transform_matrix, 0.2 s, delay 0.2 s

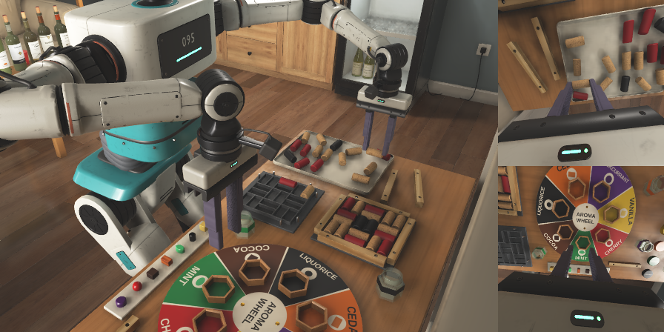R 400 -300 167, 0 0 -100, -17 -99 0, 40. L 547 289 60, 1 1 -100, -99 11 -1, 44. Base. Camera 688 -773 668, -38 75 -55, 89 45 -1
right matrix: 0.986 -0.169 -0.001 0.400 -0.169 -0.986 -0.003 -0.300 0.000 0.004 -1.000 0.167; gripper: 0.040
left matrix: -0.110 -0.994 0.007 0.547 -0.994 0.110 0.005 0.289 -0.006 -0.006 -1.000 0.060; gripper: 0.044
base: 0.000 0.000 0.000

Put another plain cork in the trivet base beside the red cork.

right matrix: 0.986 -0.169 -0.001 0.400 -0.169 -0.986 -0.004 -0.300 0.000 0.004 -1.000 0.167
left matrix: -0.102 -0.995 -0.002 0.493 -0.995 0.102 0.005 0.220 -0.005 0.002 -1.000 0.069; gripper: 0.037
